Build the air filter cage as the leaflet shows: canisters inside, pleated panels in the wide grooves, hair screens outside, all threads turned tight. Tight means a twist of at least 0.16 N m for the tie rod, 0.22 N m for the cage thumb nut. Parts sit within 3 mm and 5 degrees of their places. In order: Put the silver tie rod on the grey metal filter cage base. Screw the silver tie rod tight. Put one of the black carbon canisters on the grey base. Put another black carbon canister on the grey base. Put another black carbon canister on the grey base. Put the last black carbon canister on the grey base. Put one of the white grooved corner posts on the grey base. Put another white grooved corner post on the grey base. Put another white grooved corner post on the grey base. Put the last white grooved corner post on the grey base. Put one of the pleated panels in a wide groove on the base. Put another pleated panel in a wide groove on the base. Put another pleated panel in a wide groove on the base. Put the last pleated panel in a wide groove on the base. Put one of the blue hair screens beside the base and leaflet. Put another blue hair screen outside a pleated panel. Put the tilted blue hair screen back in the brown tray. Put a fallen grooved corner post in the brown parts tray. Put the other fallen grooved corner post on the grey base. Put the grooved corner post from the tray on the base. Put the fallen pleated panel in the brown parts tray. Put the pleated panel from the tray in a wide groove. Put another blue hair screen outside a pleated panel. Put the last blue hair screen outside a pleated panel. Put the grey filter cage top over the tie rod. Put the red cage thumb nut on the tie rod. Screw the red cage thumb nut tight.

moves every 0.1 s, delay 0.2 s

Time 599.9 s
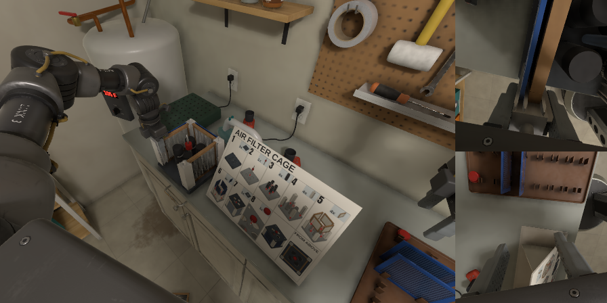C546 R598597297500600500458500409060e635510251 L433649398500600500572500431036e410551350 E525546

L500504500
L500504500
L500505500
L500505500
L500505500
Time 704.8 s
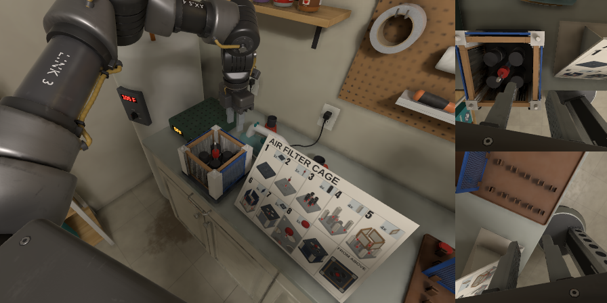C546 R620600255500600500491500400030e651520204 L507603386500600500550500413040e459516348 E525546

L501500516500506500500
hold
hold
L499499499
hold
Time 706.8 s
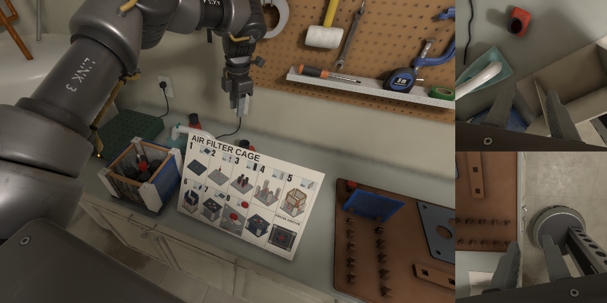C546 R620600254500600500491500400030e651521203 L508602394501600500540500409040e466518346 E525546

B500500418
B500500418
B500500419
B500500420
B500500424
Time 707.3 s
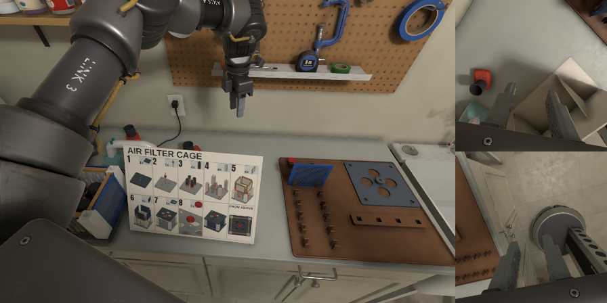C546 R620600254500600500491500400030e651521203 L508602394501600500540500409040e466518346 E525546

B500500428
B500500431
B500500437
B500500443
B500500449
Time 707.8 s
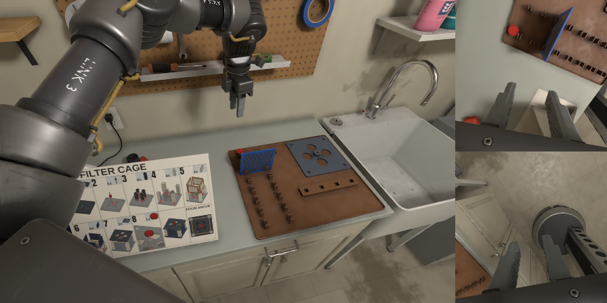C546 R620600254500600500491500400030e651521203 L508602394500600500540500409040e466518347 E525546

B500500456
R499499501 L498500501 B500500463
B500500471
L498500500 B500500479
R499500501 B500500487
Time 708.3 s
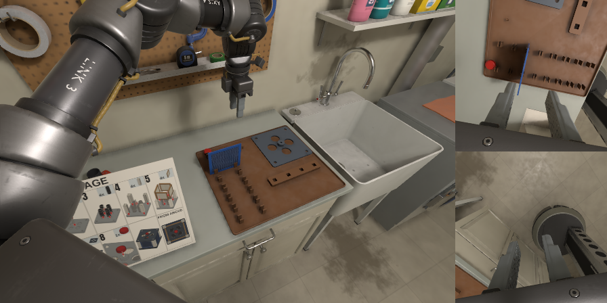C546 R620600254500600500491500400030e651521204 L508601394500600500540500409040e466518347 E525546

L498500500
R499500501 L498500501
hold
hold
hold
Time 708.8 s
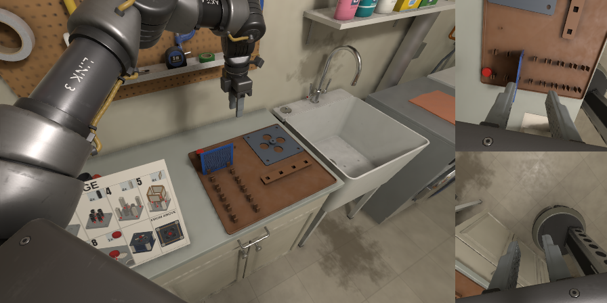C546 R620600255500600500491500400030e651521204 L507602394501600500541500409040e466518347 E525546

hold
L496512505e499512505
L492526510500499500500e498523509
L487542517500498500500e499536512
L484548521500498500500e501540511
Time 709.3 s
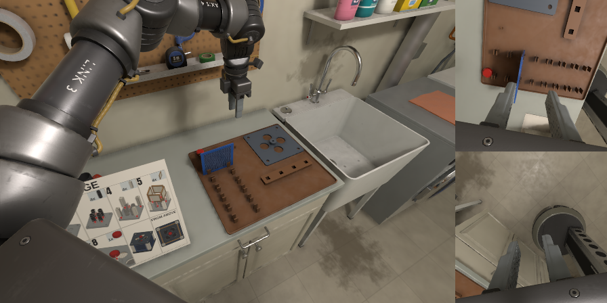C546 R620600255500600500491500400030e651521204 L506606396500600500541500409040e465522349 E525546

L485543518500498501500e503536508
L490530512e502527505
L496514505501499500500e500516503
Le499505501
L500499500
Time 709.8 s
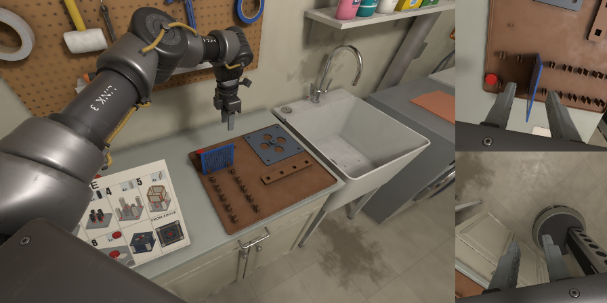C546 R620600254500600500491500400030e651520203 L500624403500600500544500410040e467538352 E525546

hold
hold
hold
hold
hold
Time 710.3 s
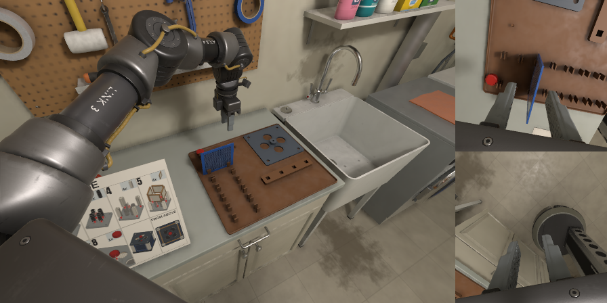C546 R620600254500600500491500400030e651520204 L500624403500600500544500410040e466537352 E525546

hold
L495507495500500500486
L489515489
L481524481500501500500
L477530477
L481535481
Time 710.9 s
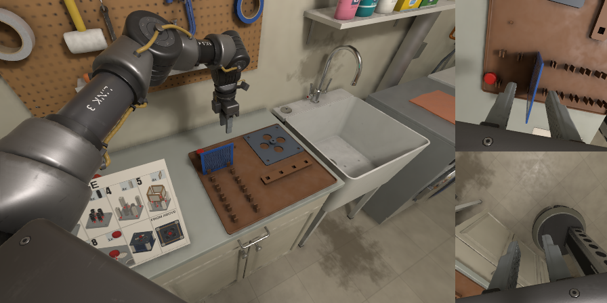C546 R620600255500600500491500400030e651520204 L497628400500600500544500410027e458538354 E525546

L489536488
L496529495
L500521499
L501510500
hold
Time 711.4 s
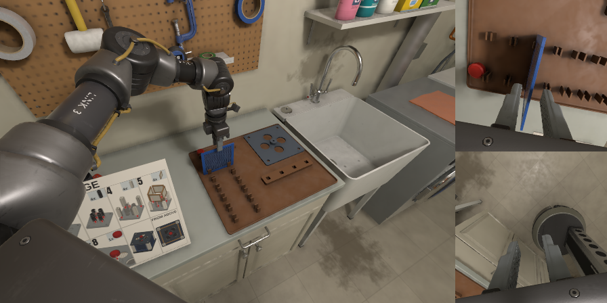C546 R620600254500600500491500400030e651520204 L491644393500600500543500410026e451546355 E525546

hold
L499500500500500500474
hold
hold
hold
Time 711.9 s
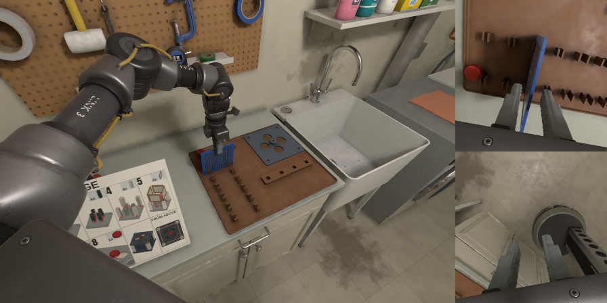C546 R620600255500600500491500400030e651520204 L491645393500600500543500410026e451547356 E525546

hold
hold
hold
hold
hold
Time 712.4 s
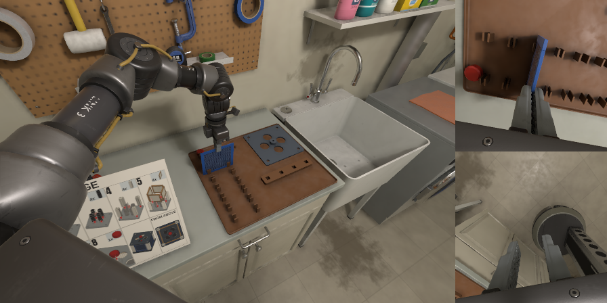C546 R620600255500600500491500400030e651520204 L491646393500600500543500410003e451547356 E525546

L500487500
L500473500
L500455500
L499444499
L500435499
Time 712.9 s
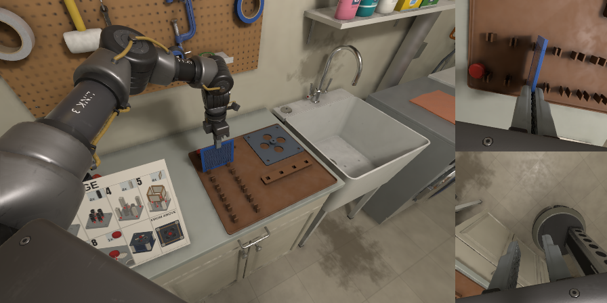C546 R620600254500600500491500400030e651520204 L491636393500600500543500410004e449541355 E525546

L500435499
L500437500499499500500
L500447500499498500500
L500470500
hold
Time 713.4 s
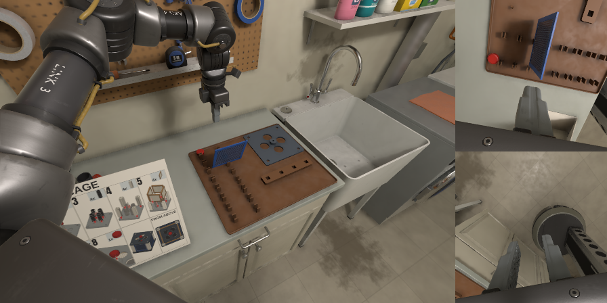C546 R620600255500600500491500400030e651520204 L491605393500600500544500410000e447522351 E525546

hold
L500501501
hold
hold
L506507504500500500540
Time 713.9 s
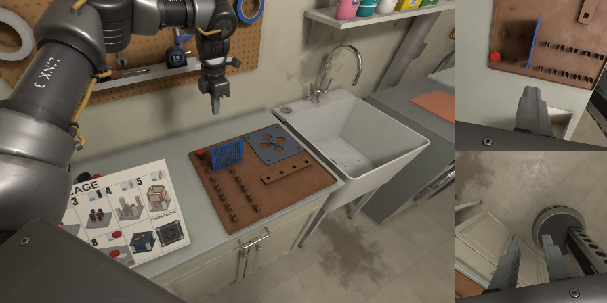C546 R620600254500600500491500400030e651520204 L491602393500600500544500410000e448521350 E525546

L514515511
L523526518
L529534524500501500500
L532538526
L530536525
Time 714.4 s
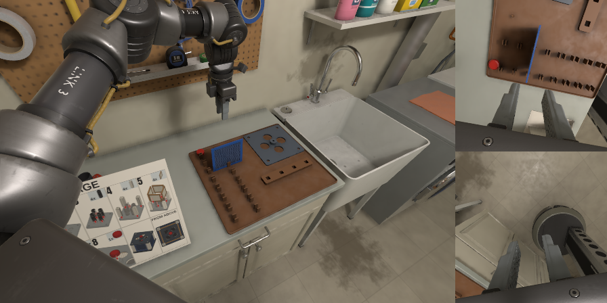C546 R620600255500600500491500400030e651520204 L499612400500600499544499410040e463529351 E525546

L524526519
L517516511502501500500e527522492
L508507505e504502499
L501503501e497496501
L498500501501500499500e497499501
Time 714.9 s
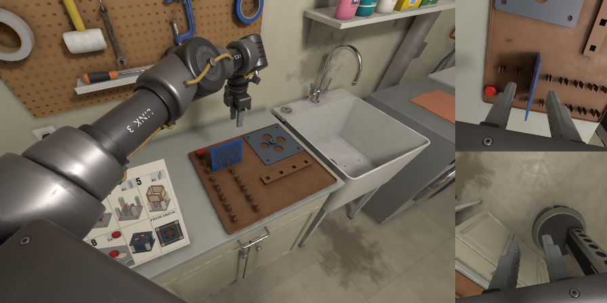C546 R620600255500600500491500400030e651520204 L509624408500600500543500410040e483545347 E525546

Le497499501
hold
L501500500
L498503498500500501486
L492510495499500501500
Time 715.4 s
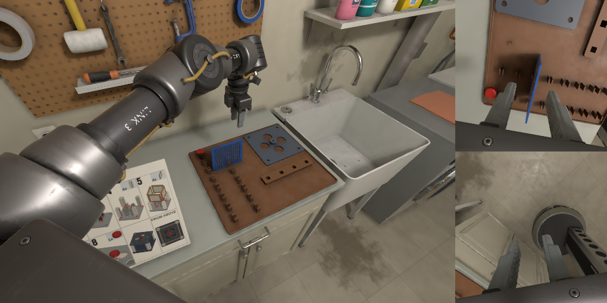C546 R620600254500600500491500400030e651520204 L509624408501600501543500410040e482545347 E525546

L484520489499499501500
L478529482e458503515
L480533482e458509514
L486535488e474516507
L494533494
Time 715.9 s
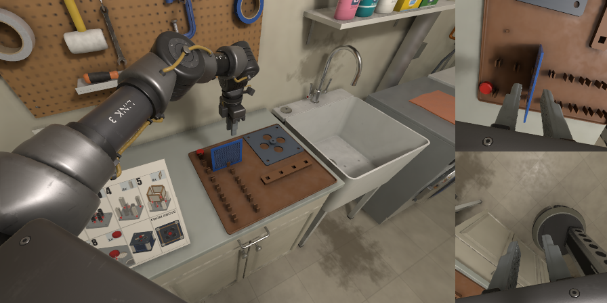C546 R620600255500600500491500400030e651521204 L502635402499600500544500410026e469547352 E525546

L499524497
L501515499
hold
hold
hold
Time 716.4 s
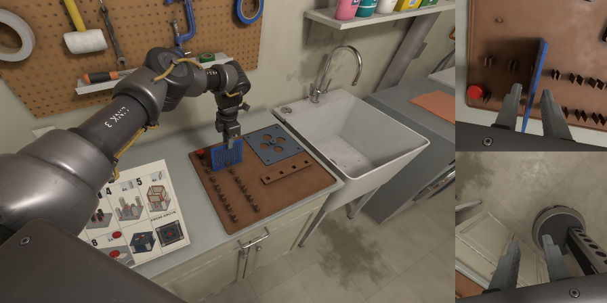C546 R620601255500600500491500400030e651521204 L501646400499600500544500410026e467553353 E525546

L499500500500500500474
hold
hold
hold
hold
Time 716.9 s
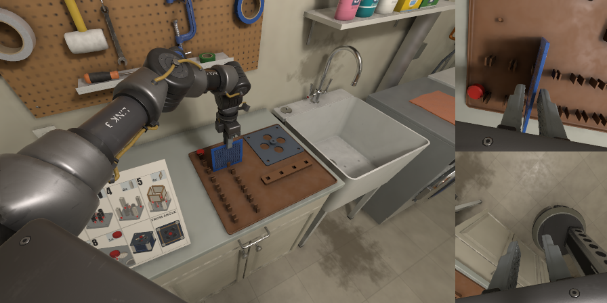C546 R620600255500600500491500400030e651521204 L501646400499600500544500410004e468553353 E525546

hold
hold
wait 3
L499500500
hold
hold
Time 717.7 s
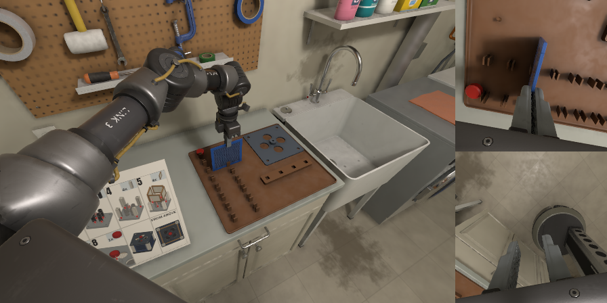C546 R620600255500600500491500400030e651521204 L501646400499600500544500410003e468553353 E525546

hold
L499488500
L499473500
L500455501
L500443500
L500435499
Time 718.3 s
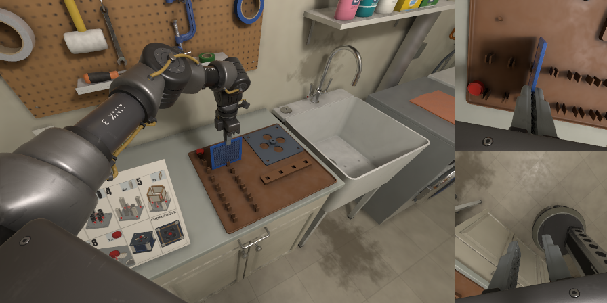C546 R620600254500600500491500400030e651521204 L500639400499600499544500410003e465546353 E525546

L500435499
L500437499499499500500
L500439499499496500500
L497442498500487500500e507462487
L493446495500477500500e502460486
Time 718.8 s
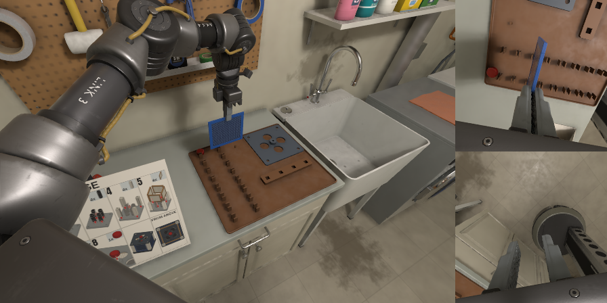C546 R620600255500600500491500400030e651521204 L500607400500600500545500411003e465526350 E525546

L486450491500470500500e490461487
L480454487500466500500e480462487
L472461483500464500500e467463487
L465468480500464500500e456465487
L460477476499464500500e448471487
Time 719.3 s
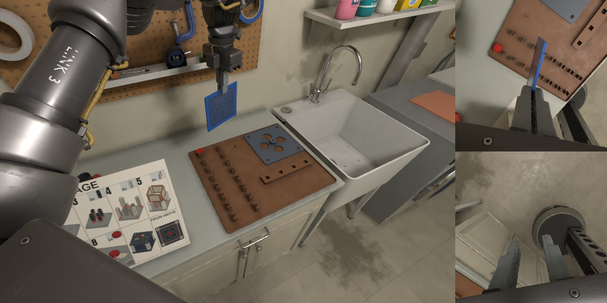C546 R620600255500600500491500400030e651520204 L494581396500600500580500440003e457506343 E525546

L457484474499464500500e444479487
L455491472499464500500e442486487
L455496472500464500500e443491486
L455499472500464500500e444498486
L454500473499464500500e448499484
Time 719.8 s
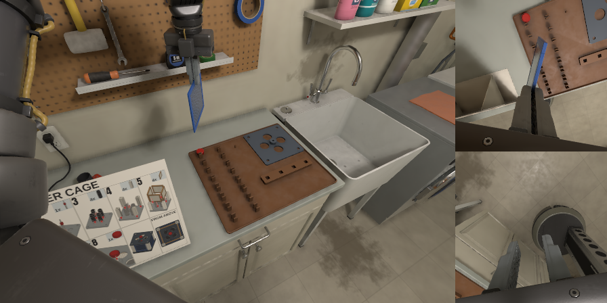C546 R620600255500600500491500400030e651521204 L473572384500600500600500500003e429496336 E525546

L454500473499464500500e451499481
L455500473499464501500e453502480
L459500474500464501500e456508482
L464500477500465500500e462510484
L472500483499471500500
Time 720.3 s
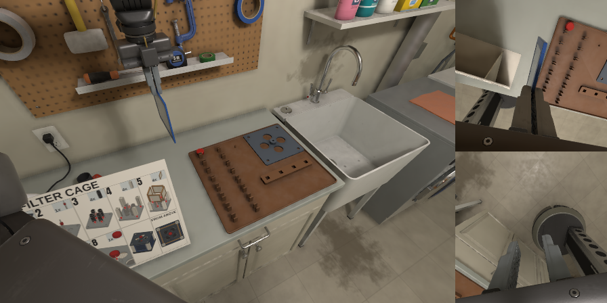C546 R620600255500600500491500400030e651521204 L450572370500600500580500560003e403497327 E525546

L482500489499479501500
L491500495499489501500
hold
hold
hold
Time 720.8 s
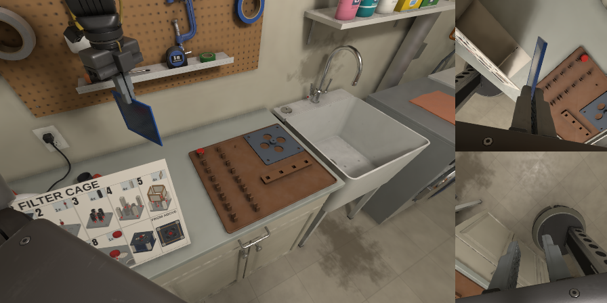C546 R620600255500600500491500400030e651520204 L440572363500600499552500585003e394500323 E525546

hold
B500500502
B500500509
B500500518
B500500528
